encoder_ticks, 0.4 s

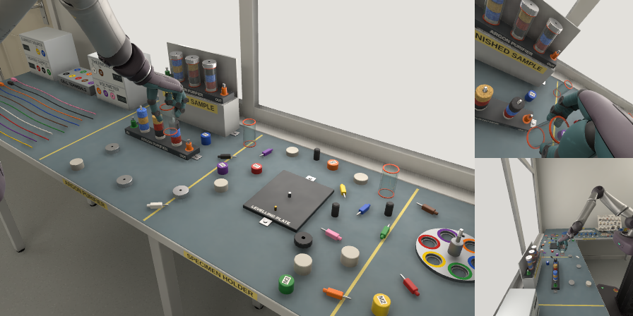R joints 28 54 51 109 68 -40 -81, 571 91 161, 0 0 -100, 100 -4 0, 32, tips 15 23 124, 24 69 125, 6 69 125, -10 43 56, -22 42 51. Torso joints 783. Base. Camera 103 -806 665, 51 66 -55, 78 -63 -4
2366,2661,2629,3293,2820,1597,1123,32,15,23,124,24,69,125,6,69,125,-10,43,56,-22,42,51,783,0,0,2048

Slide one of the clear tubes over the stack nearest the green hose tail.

2216,2682,2667,3195,2924,1560,1016,16,16,33,122,23,66,124,6,63,123,-10,43,56,-21,41,52,784,0,0,2048
